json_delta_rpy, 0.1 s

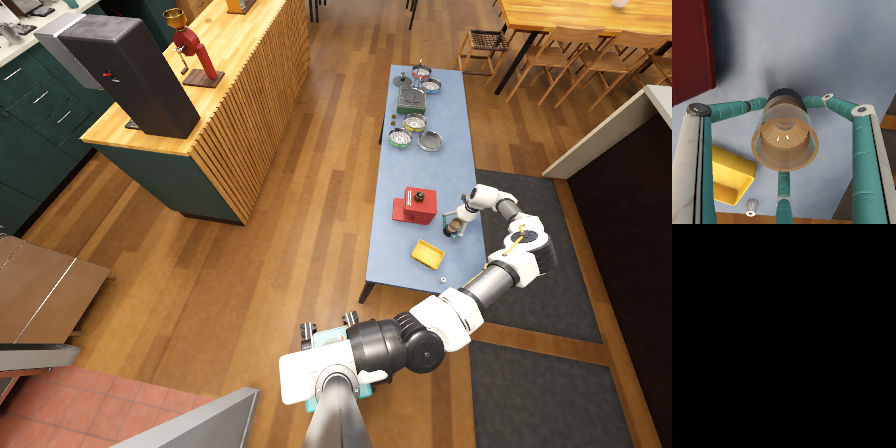R 444 -701 36, -1 0 -100, -71 -71 1, 53, tips 0 -32 198, 30 18 199, -28 16 199. Base. Camera 59 -28 1086, 46 -9 -89, -21 -98 -1

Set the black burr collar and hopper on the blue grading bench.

{"arm": {"position": {"x": -0.3, "y": 0.3, "z": -1.1}, "grip": 0.22, "middle": {"middle_x": 0.8, "middle_y": -0.5, "middle_z": -1.0}}}
